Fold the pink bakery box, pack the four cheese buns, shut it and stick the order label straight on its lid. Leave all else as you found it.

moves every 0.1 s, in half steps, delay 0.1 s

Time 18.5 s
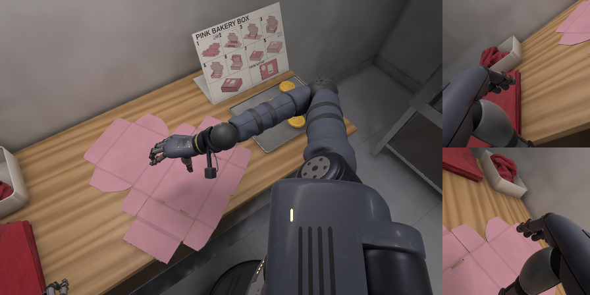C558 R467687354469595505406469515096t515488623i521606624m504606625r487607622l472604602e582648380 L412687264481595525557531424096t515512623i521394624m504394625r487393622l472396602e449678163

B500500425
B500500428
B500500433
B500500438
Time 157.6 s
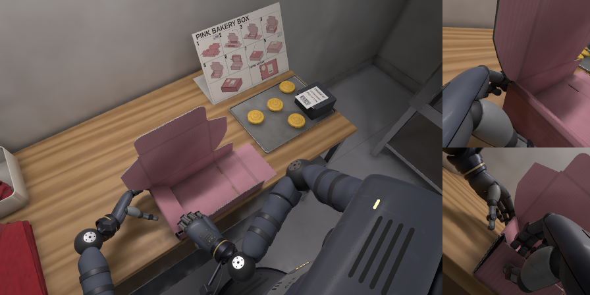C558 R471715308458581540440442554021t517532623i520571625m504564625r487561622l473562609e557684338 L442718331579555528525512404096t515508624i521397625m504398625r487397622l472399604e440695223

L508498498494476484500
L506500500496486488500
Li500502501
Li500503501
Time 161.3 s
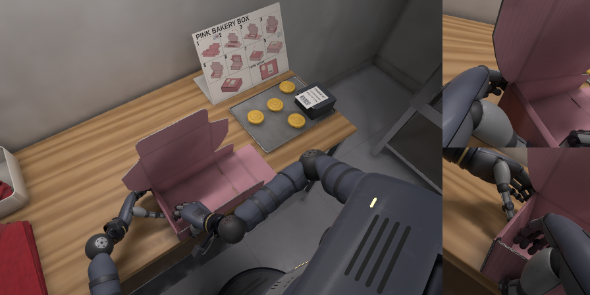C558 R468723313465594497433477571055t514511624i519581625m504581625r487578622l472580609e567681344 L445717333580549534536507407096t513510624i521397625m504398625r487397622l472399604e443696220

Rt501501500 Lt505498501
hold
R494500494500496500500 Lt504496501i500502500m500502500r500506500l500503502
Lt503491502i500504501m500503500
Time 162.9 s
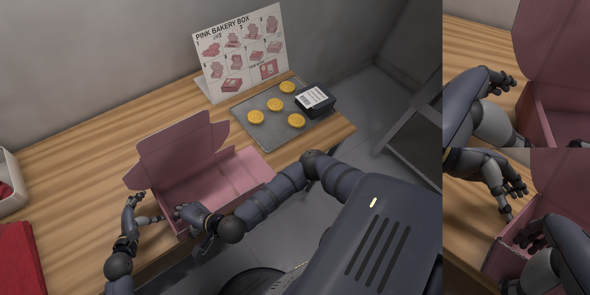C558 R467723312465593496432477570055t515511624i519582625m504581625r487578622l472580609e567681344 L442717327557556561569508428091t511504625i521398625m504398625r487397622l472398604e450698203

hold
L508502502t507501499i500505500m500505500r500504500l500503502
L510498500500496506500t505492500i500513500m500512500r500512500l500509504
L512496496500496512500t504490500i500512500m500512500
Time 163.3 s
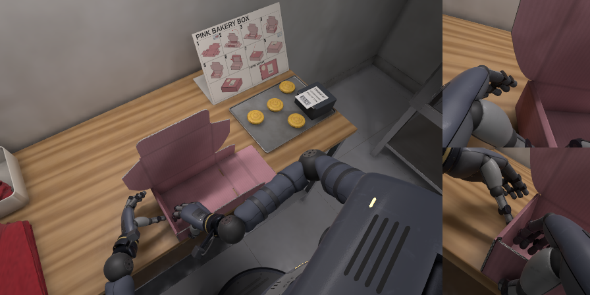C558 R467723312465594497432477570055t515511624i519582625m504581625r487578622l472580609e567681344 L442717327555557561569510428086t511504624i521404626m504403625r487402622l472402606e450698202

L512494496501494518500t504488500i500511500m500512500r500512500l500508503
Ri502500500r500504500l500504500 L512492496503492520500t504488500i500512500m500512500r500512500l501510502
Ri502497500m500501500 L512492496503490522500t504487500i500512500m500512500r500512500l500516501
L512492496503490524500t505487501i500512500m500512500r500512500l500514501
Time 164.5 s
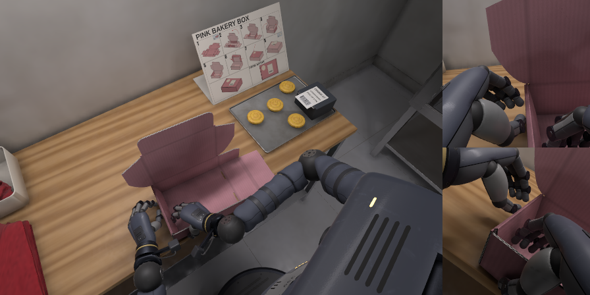C558 R467723312465593496432477570054t516512624i522580625m504582625r487582622l472584609e567681344 L447713323516567572561550439007t515459619i521441623m504435623r487428622l472425609e473705197

L510498494509508520500t501524506i500487503
Rt499500500i500501500 L510500494509510518500t501527506i500488503
Ri500502500 L512504494509514518500t504522503i500497501
Ri500503500 L512502496509516518500t506517502
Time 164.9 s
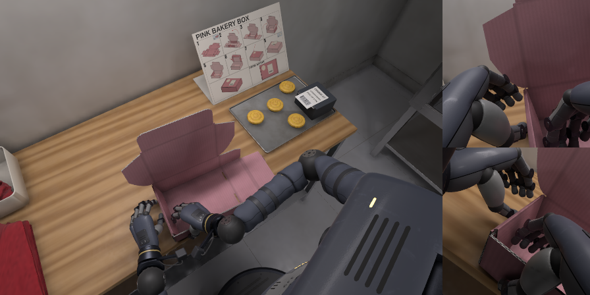C558 R467723312465593496432477570055t515511624i521579625m504582625r487582622l472584609e567681344 L448712322511564576548563439037t510480625i521427626m504428625r487428622l472425609e468702193

L512502498506516516500t508512501
Rt500502500i501504500 L512504500500514514500t509508501
Ri501505500 L510504500494512510500t510505501
Ri501505501 L510506500488508508500t511503500
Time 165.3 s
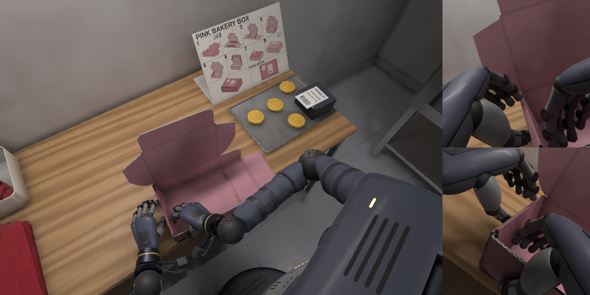C558 R467723312465594496432477570055t515511624i521579625m504582625r487582622l472584609e567681344 L450712322511565575534568435043t511486625i521428626m504428625r487428622l472425609e459698191

Rt500503501i501506501 L508508502t511501500
L508510502t511500500
Ri502507500 L506510502t508500500i500502500m500501500r500502500l500503500
Lt504493499i500505499m500502499r500506500l500507500
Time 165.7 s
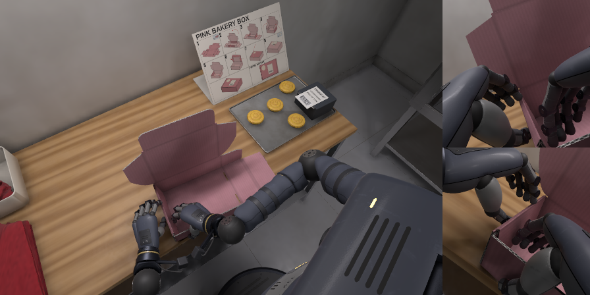C558 R467723312465594496432477570054t515512625i520580625m504582625r487582622l472584609e567681344 L450713322511568573531567433040t513482625i521427626m504428625r487428622l472426609e457697191

Lt503491499i500506499
Rt500502499i502507500 Li500507499m500502500r500505500
Rt500501499 Lm500501500l500502500
Ri501502500m500498500r500498500l500498500 Lt504496499i500507499
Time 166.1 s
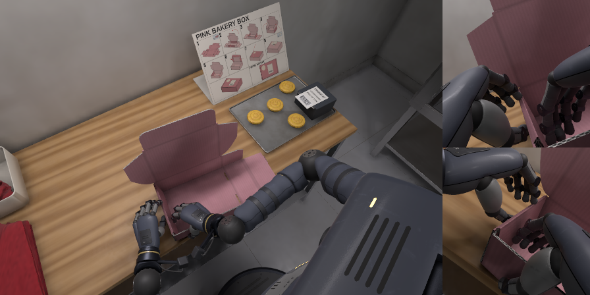C558 R467723312465594496432478570054t515513625i521582625m504582625r487582622l472584609e567681344 L450714322511568573531567433034t511478624i521426626m504430625r487435622l472432609e457698191

R494498500t500505499i501498500m500499500r500494500l500494500 L504508500t504498500i500506499
R492498502t501511499i500494500m500497500 L504512500t504500500m500499500
Rt501515499i500492500m500497500 L502510500488508504500i500505499
R494500500t501513499i501494500 L500508502478516511500t504502500
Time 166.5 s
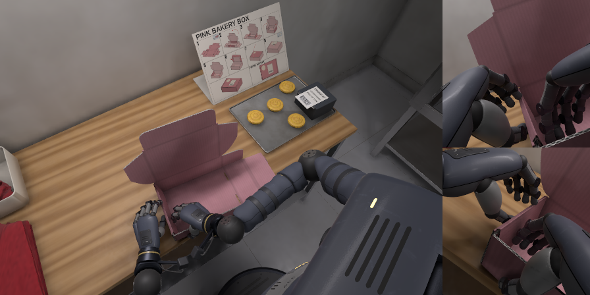C558 R467723312465594496432477570049t515515624i520577625m504579625r487576622l472578609e567681344 L450714322512569571529566431034t512477624i521424626m504430625r487435622l472433609e455696191

Rt501511499m500497500r500497500l500497500 L500504504472520515500
R494500504t501506499i501500500m500499500 L500504502470520515500t501501500
Rt501504500i500502500e494494504 L500504500470522515500t500496500i500511499m500501500
Rt501502500m500501500 L500506500468522515500t500495500i500512499
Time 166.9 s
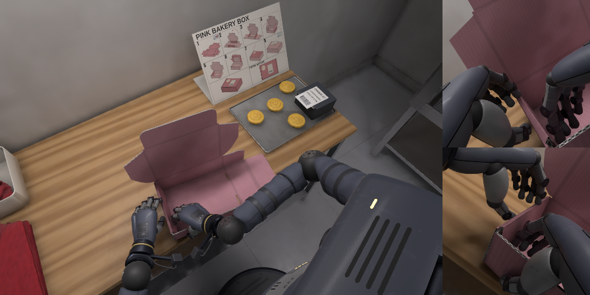C558 R467723312465594496432477570044t515517624i521574625m504577625r487573622l472576609e566681344 L450713322512582556511555417037t515478624i520422626m504430625r487435622l472433609e436685196

Rt501501500i500503500 L500508502467522517500
Rm500501500 L500510502467522517500t500503500i501506499m500498500r500494500l500493500
R496500504t500501500 L500512500465522517500i501507499r500493500
Rt500501500m500501500 L500514500466522515500t500504501i502508499
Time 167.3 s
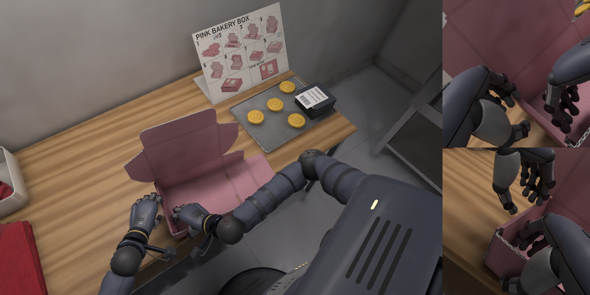C558 R466723312465594496432477569046t515516624i520575625m504578625r487573622l472575609e566680344 L449711322507593537491537408036t515477624i520422626m504429625r487431622l472428609e423673205

Ri501502501 L498514502474528513500i502510499
R496500502 L492510504482534511500i501509499m500498501
Rt499501500 L492510502486536510500i500509499m500497502
L494510502488536508500i499509499m501495503
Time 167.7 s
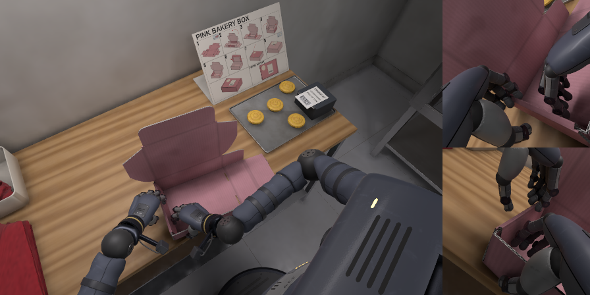C558 R466723312465593496432477570047t516515624i521575625m504579625r487573622l472575609e566680344 L448711322505597524471525408035t515478625i523425626m504432623r487428622l472426609e419668211

Ri500503500 L494510504490538508500i498510499
L494510504490538508500m501492504
L496510504488538508500i498510498m501490504
R496500502 L496510504490534508500i498511498m501488505
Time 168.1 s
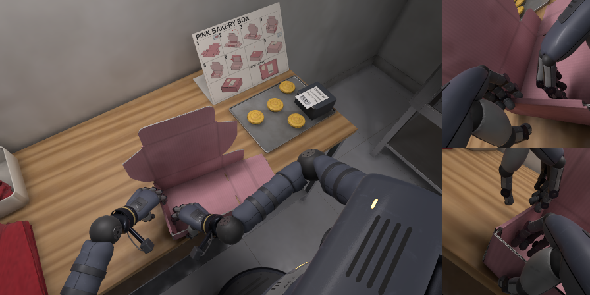C558 R466723312465593496432477570047t516515625i520575625m504579625r487573622l472575609e566680344 L447711323504598518446517418033t515478625i522425626m504435623r487428622l472426609e416665217

L498512500492520504500i498512498m501486505
L500512498m501483505
Li498513498m501481506
R498500500 L498500500500500500500m501480505
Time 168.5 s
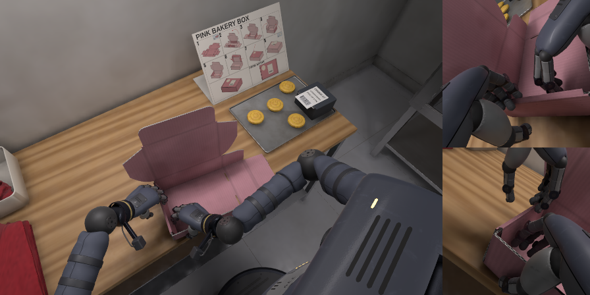C558 R466723312465593496432477570048t515515625i520575625m504579625r487573622l472575609e566680344 L446711324504599515437514424033t515478625i522425626m504436623r487428622l472426609e416665222

Li498514497m501478505
L500502502i498516496m501478504
R500500500 Li498517496m502477504
Li498518496m502476504
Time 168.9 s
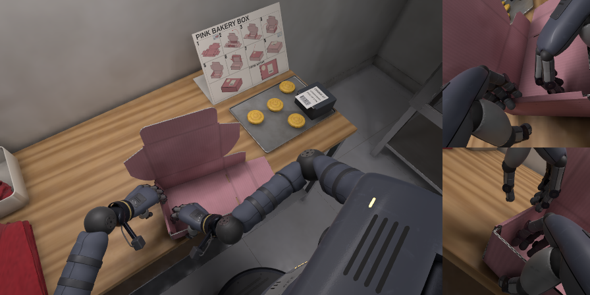C558 R466723312465593496432477570048t516515625i520577625m504579625r487573622l472575609e566681344 L446711324504599515437514424034t515478625i521424626m504434624r487428622l472426609e416665222

Lm502475504
L504506498498504500500i498520495m502474503
R498502500 L506512496494510502500m502473503
L506514498492520504500i498521495m502472503
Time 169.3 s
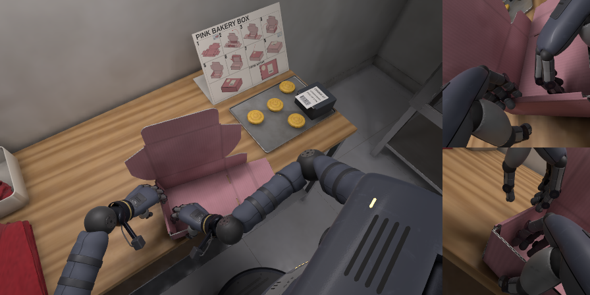C558 R466723312465593496432477570048t516515625i520577625m504579625r487573622l472575609e566681344 L446711324503599514435513425035t515478625i521423626m504434624r487428622l472426609e416665223

R498502502 L504512500490532506500i498523495m502471504
L502512502490538508500i499524494m503469504
R498502502 L502512504490540510500i499525494m503468504
R498502502500500498500 L504512504490540510500i499526494m503466504
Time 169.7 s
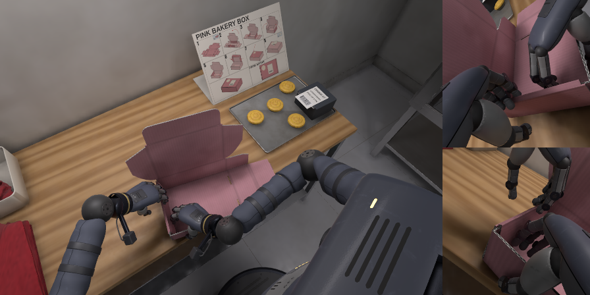C558 R466723312465593496432477570049t516514625i520577625m504579625r487573622l472575609e566681344 L445710325501600509419506442035t515478625i521422626m504435623r487428622l472426609e416665231

L506512504490540508500i499528493m503465504
L506512502490530506500i499529493m503463504
Li499531492m503461504
Rt499502500 Li498532491r500499500
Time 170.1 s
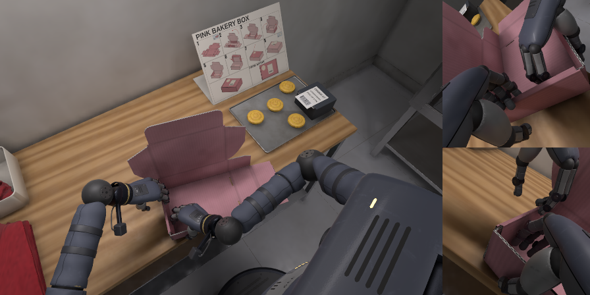C558 R466723311465594496432478570050t516514625i520577625m504579625r487573622l472575609e565681344 L446710326499600506410502457035t515478625i521421626m504435623r487429622l472426609e417664238

Li498534490m503460504
Lt500502500i499533490m503458503r500496500l500498500
R508500502 L502514494t500510500i500526493m503452501r501491500l500490500
R520498501 L498514494t500511500i500523494r501489500l501491500
R532496501 L498510494i499523494r501487500l501494500
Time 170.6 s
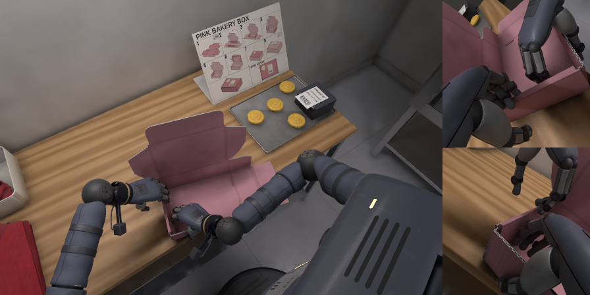C558 R467723311465594496432478570049t516514625i521578625m504579625r487573622l472575609e567681344 L445710326499600506410502457046t515485625i521417626m505431624r488424621l472418609e417664238

R538492503 L498506494m503456500r500485500l500496500
R534478501500496500500t500499500i500502500m500501500r500507500l500507500 L500496498496506502500m503456498r500487500
R524462499500494498500e513476522 L498486500m503457497r499489500
R518446499502488496500e503462530 L500476506498508500500i498535495m502461496
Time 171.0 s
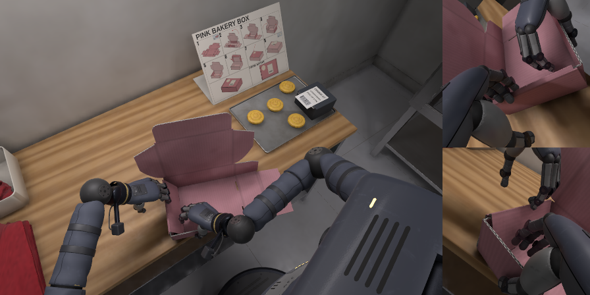C558 R474720311465594495431478568051t516513625i521579625m504579625r487576622l472579610e572680346 L445709326499600505409501458059t515489625i522408625m505422626r488412621l473414609e417664238

R516436500506480494500t498501499e505450536 L504472514498510498500i498538495r499497500
R512434502506472492500t497502499 L513480520498512496500i498540494m502464496r499498500
R510440504506466490500 L519490521498512494500r499500500
R508454504508464488500t497504500 L520498517498512494500r500501500
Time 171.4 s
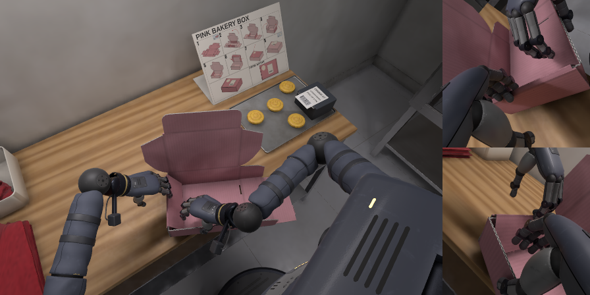C558 R477707311471595494420479556054t517511624i521580625m504580625r487580622l472582609e573671353 L447704329502600503407503463060t515490625i522407624m505421626r487410621l472414609e418662243

R506468502508462488500t497504500 L518500513498510496500i498540494m501464496r500504500
R502480500508462488500t496505500 L514502510500510498500r501505500
R498490500508462490500e499444522 L512504508500508498500r500505500
R496496502506462490500 L510504504500506498500m501464496
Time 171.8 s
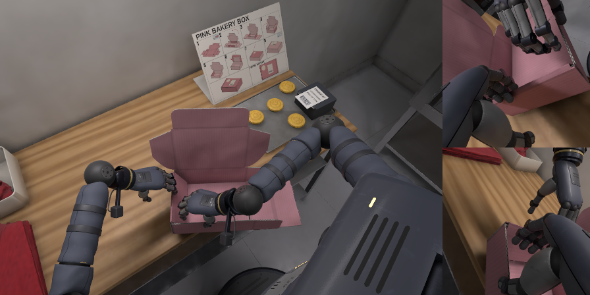C558 R479701311481598493405484527050t514515624i521580625m504580625r487580622l472582609e573656360 L450705332505600501405505469060t515490625i521409625m504421626r488414621l472414609e420663250

R494498504506464488500t499501500 L508504502500504498500
R492498504508464488500t502499500 L504502500500504498500
R490500506508462490500t502498500 L500502500i500488504m500510501
R488502508506464490500 L500502500i501475506m499524504
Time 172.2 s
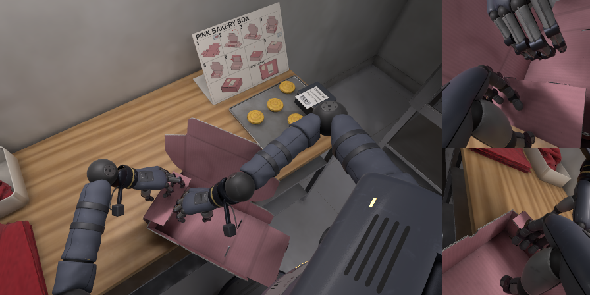C558 R478701312490599495401490503049t514516624i521580625m504580625r487580622l472582609e571648362 L451705332507600501404507471058t515490625i520446619m505386622r487416621l472414609e421664251

R488500508506464490500 L500504500i501474505m499529503
R490502506508466490500 Li501486501m500523500
R490504506506470490500 L498506500i501493501m500517499
R492502504504480494500 Li501495501m500503500
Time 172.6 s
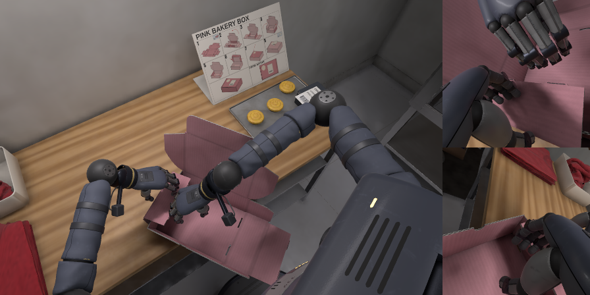C558 R476702313498600499403498476051t515514624i521580625m504580625r487580622l472582609e567638363 L451705332507600501404507471056t515490625i521420625m504418625r487416621l472414609e421664251

R496500502e488484498 Li500496500m500497500
Re498494500
hold
Rt500502500i500498500m500498500r500498500l500499500 Lt500499500i500499500m500501500r500502500l500501500
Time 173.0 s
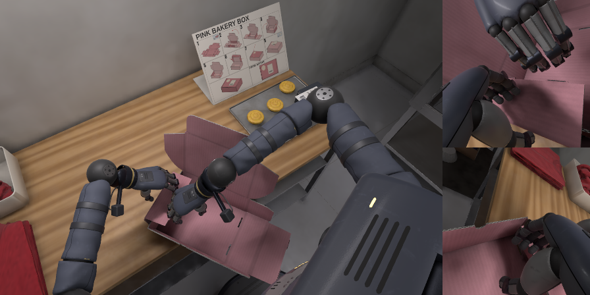C558 R475702314500600500404500471051t515514624i521580625m504580625r487580622l472582609e564635362 L451706332507600501404507471058t515489625i521416625m504417625r487416621l472414609e421664251

R506496490500496500500t500505500i500495500m500495500r500495500l500496500 L502496502500504500500t500497500i500502500
R513492480500490500500r500495500 L502486504502512500500t500492499i500505500m500503500l500501500
R513488476500488500500t500505500i500495500m500495500r500494500l500496500 L502486506502522500500t501487499i500507500m500503500
R509488476500486500500t500504500i500495500m500495500r500494500l500496500 L504492510500528500500t500502500i500499500m500499500
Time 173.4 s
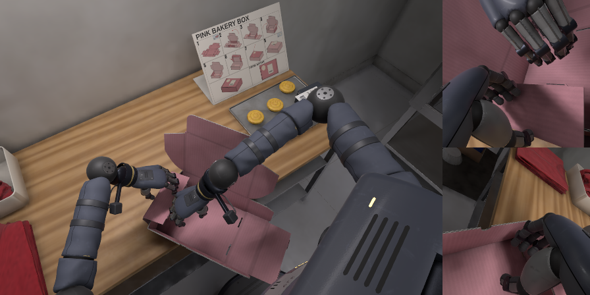C558 R476701311500600500406500466042t515518624i521575625m504575625r487576622l472579609e564635362 L451704333507600501403507477050t515485624i521420625m504419625r487417621l473415609e421663252

R495490478500482500500t500504500i500495500m500495500r500494500l500496500 L506498512500534500500i500497500
R478492483498480500500t500504500i500495500m500495500r500494500l500496500 L504502512500536500500m500498500
R468492487498478500500t500504500i500495500m500495500r500494500l500495500 L504502512500536500500i500497500
R468492487500478500500t500504500i500495500m500495500r500494500l500495500 L504502512500534500500
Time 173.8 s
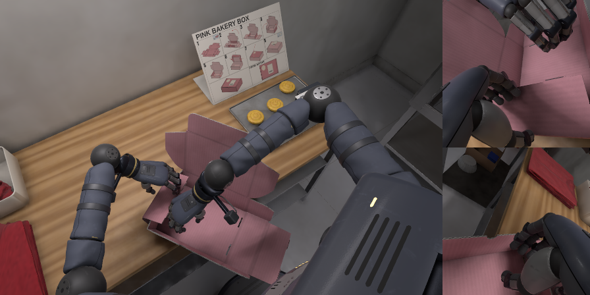C558 R473698306500600500412500452030t515523624i521569625m504568625r487567622l472573609e559633361 L452704336508600499400508506055t515488625i521418625m504418625r487417621l473415609e426661264

R478496491500484500500t500504500i500495500m500495500r500494499l501495500 L504502512500534500500
R492498496500492500500t500504500i500495500m500495500r500494499l501495500 L504502512500534500500
Rt500505500i500495500m500495500r500494500l500495500 L506502514500536500500
Rt500505500i500495500m500495500r500495500l500495500 L506502512500534500500
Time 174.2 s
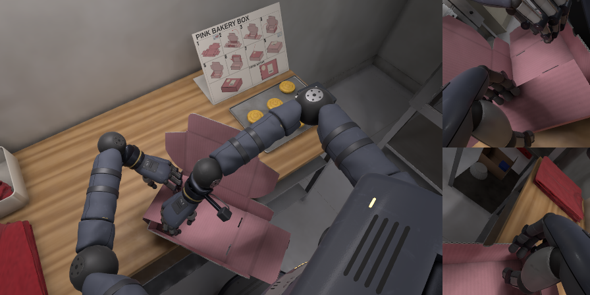C558 R470698305500600500416500445020t515528624i521563626m504562625r487560621l473567609e556633360 L453704338508600497406509532056t515488625i521417625m504418625r487417621l473415609e432658274

R500500500t500505500i500495500m500495500r500495500l500494500 L504500508500524500500
Rt500505500i500494500m500495500r500495500l500494500 L500500504i500501500
Rt500505500i500494500m500495500r500495500l500494500
Rt500505500i500494500m500495500r500496500l500494500
